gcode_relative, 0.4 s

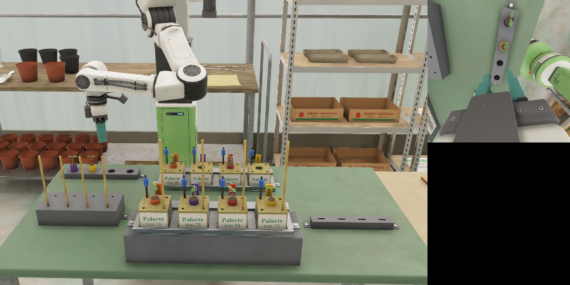R 593 -179 165, 0 0 -100, -93 -37 0, 38. Base. Camera 1903 263 738, -91 -3 -41, -4 100 0

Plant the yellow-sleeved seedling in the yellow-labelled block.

G91 G1 X-6.2 Y-40.1 Z-29.6 A-0.2 B0.0 C-15.9 S38.2
